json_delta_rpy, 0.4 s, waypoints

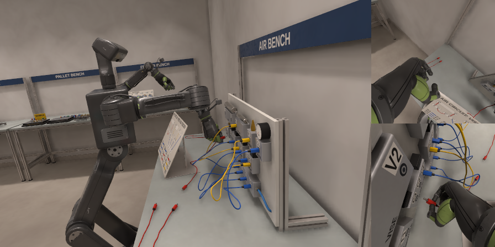R 539 -53 154, 58 20 -79, -33 -83 -45, 2, tips 19 34 106, 18 57 108, 6 45 63, -10 43 56, -22 42 51. L 404 441 410, 25 -65 -72, -68 -64 35, 14, tips 17 -27 106, 17 -67 108, 7 -44 74, -10 -41 65, -21 -39 60. Base. Camera 90 -1081 554, 24 94 -25, 96 -27 -11

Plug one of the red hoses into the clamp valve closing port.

{"right": {"position": {"x": 7.5, "y": -1.4, "z": -5.6}, "rotation": {"roll": -0.5, "pitch": -1.4, "yaw": 3.3}, "grip": 0.00, "thumb": {"thumb_x": -1.0, "thumb_y": 1.0, "thumb_z": -1.0}, "index": {"index_x": 0.0, "index_y": -3.0, "index_z": -1.0}, "middle": {"middle_x": 0.0, "middle_y": 0.4, "middle_z": 1.0}, "ring": {"ring_x": -0.1, "ring_y": 0.1, "ring_z": -0.2}, "little": {"little_x": 0.5, "little_y": -0.1, "little_z": 0.6}}, "left": {"position": {"x": 0.0, "y": -0.2, "z": -0.1}, "thumb": {"thumb_x": -0.1, "thumb_y": 0.0, "thumb_z": -0.1}, "index": {"index_x": 0.4, "index_y": -0.2, "index_z": 0.0}, "middle": {"middle_x": 0.0, "middle_y": 0.0, "middle_z": 0.1}, "ring": {"ring_x": -0.1, "ring_y": -0.1, "ring_z": -0.6}, "little": {"little_x": 0.6, "little_y": 0.4, "little_z": -0.2}}, "base": {"forward": 0.0, "left": -0.1, "turn_left": 0.0}}
